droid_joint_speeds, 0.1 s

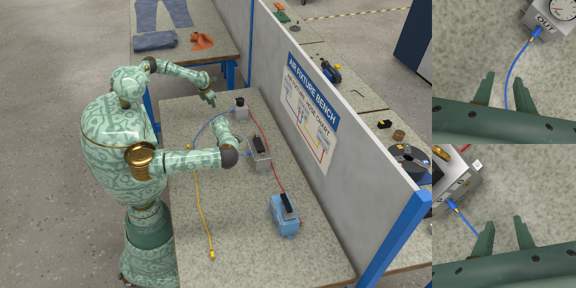R joints 96 20 -107 101 -137 98 -91, 473 -87 123, 24 -17 -95, -58 -82 0, 34. L joints 92 59 -102 94 96 -78 77, 535 376 122, 29 7 -96, 26 -97 1, 34. Torso joints 403. Base. Camera 30 -1118 1281, 24 69 -69, 93 -36 -3

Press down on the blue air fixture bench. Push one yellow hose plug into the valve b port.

[0.01, -0.05, 0.00, -0.01, 0.00, 0.03, 0.02, 0.70, -0.01, 0.05, 0.01, 0.01, 0.00, 0.04, -0.05, 0.70, 0.000, 0.005, -0.155, -0.13]
